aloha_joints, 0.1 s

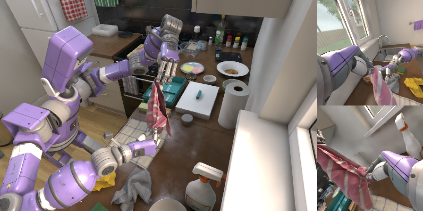R joints 111 64 -73 115 -85 22 -105, 546 -71 207, 0 97 -26, 100 0 0, 0, tips 15 41 125, 23 51 126, 3 47 125, -12 47 122. L joints 136 14 -37 49 102 -94 -7, 556 11 397, -17 -46 -87, -47 81 -34, 0, tips 13 -42 124, 21 -49 125, 5 -50 126, -13 -47 121. Torso joints 370. Base. Camera 723 -506 754, -24 71 -66, 96 29 -5
[2.366, 0.250, -0.638, 0.852, 1.777, -1.636, -0.120, 0.00, 0.013, -0.042, 0.124, 0.021, -0.049, 0.125, 0.005, -0.050, 0.126, -0.013, -0.047, 0.121, 1.944, 1.122, -1.270, 2.004, -1.481, 0.380, -1.825, 0.00, 0.015, 0.041, 0.125, 0.023, 0.051, 0.126, 0.003, 0.047, 0.125, -0.012, 0.047, 0.122, 0.370, 0.000, 0.000, 0.000]

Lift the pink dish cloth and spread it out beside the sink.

[2.366, 0.249, -0.638, 0.851, 1.777, -1.636, -0.122, 0.00, 0.021, -0.080, 0.102, 0.018, -0.025, 0.112, 0.005, -0.037, 0.119, -0.013, -0.047, 0.121, 1.944, 1.122, -1.270, 2.004, -1.481, 0.379, -1.825, 0.00, 0.020, 0.081, 0.102, 0.018, 0.026, 0.113, 0.006, 0.036, 0.119, -0.012, 0.047, 0.122, 0.370, 0.000, 0.000, 0.000]
